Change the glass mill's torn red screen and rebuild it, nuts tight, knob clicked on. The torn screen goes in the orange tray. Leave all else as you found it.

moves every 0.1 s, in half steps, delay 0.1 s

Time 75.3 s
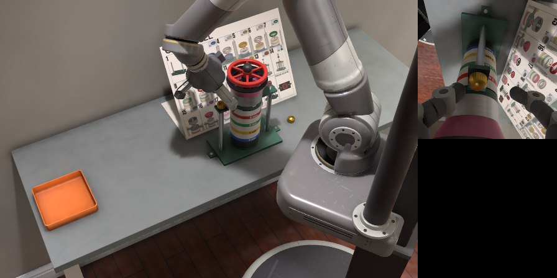C547 R506758529536590524445500584063t500457672i530624657m500543674r470624657e535623474

R528496463t500497500
R500498481
R482500491
R474500495
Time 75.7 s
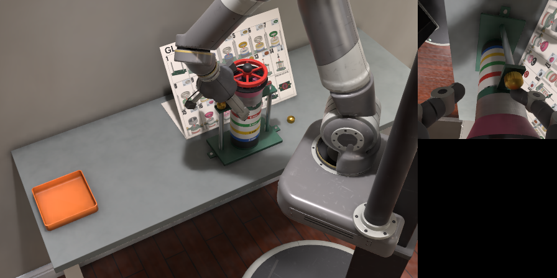C547 R511757521536590525445499584066t500455671i530624657m500544674r470624657e541620470

R470502489
R474502482m500496499
R483502475m500493499
R491502471m500492499
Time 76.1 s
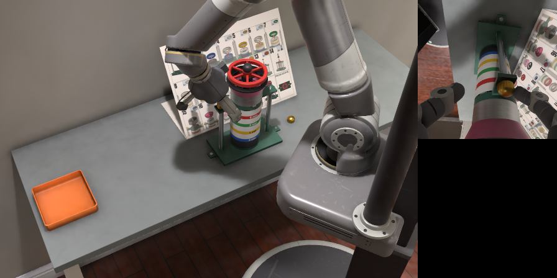C547 R506757519536590525445499584071t500455671i530624657m500549674r470624657e538621470

R492502476m500491499
R487502489m500490499
R470504523m500490499
R456504559m500497500
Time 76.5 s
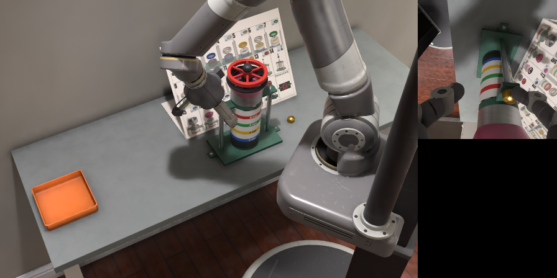C547 R503758515536590525445499584065t500455671i530624657m500543673r470624657e537621469

R452502576m500502501
R459500573m500504501
R484498545
R508498520
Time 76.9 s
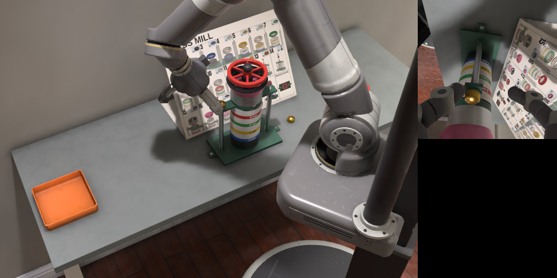C547 R494758529537590524445500584063t500455671i530624657m500541674r470624657e528627475

R522498504m500501500
R529500502
R531502509
R529504515
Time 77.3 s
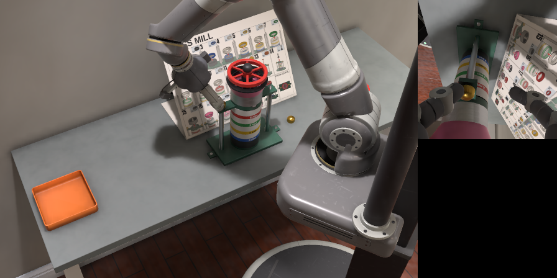C547 R496757530537590524446500584066t500453671i530624657m500543674r470624657e529626476

R522504521t500503500
R517502523t500505500
R515500518t500506500
R514500503t500507500
